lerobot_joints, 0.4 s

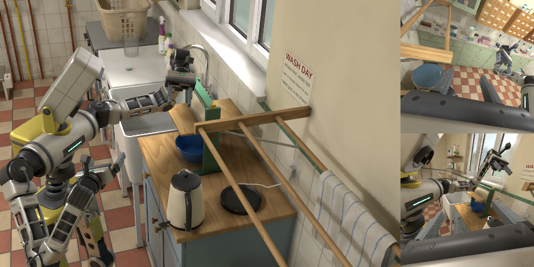R joints 43 26 -7 121 -57 81 -45, 308 -67 427, -27 96 -7, 90 27 35, 110. L joints 79 59 -18 98 -64 91 -3, 413 242 523, 39 -80 -45, -85 -50 15, 60. Torso joints 481. Camera 1100 -1025 1337, -36 76 -55, 89 45 3
{"right_j1.pos": 43.0, "right_j2.pos": 26.0, "right_j3.pos": -6.6, "right_j4.pos": 120.9, "right_j5.pos": -56.9, "right_j6.pos": 81.4, "right_j7.pos": -45.0, "right_grip.pos": 100, "left_j1.pos": 78.8, "left_j2.pos": 58.6, "left_j3.pos": -18.5, "left_j4.pos": 97.7, "left_j5.pos": -63.6, "left_j6.pos": 91.4, "left_j7.pos": -2.9, "left_grip.pos": 55, "t1.pos": 481.0}

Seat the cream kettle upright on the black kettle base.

{"right_j1.pos": 43.0, "right_j2.pos": 26.0, "right_j3.pos": -6.6, "right_j4.pos": 120.9, "right_j5.pos": -56.9, "right_j6.pos": 81.4, "right_j7.pos": -45.0, "right_grip.pos": 100, "left_j1.pos": 84.5, "left_j2.pos": 51.1, "left_j3.pos": -30.6, "left_j4.pos": 106.8, "left_j5.pos": -72.4, "left_j6.pos": 94.7, "left_j7.pos": 5.9, "left_grip.pos": 55, "t1.pos": 481.0}
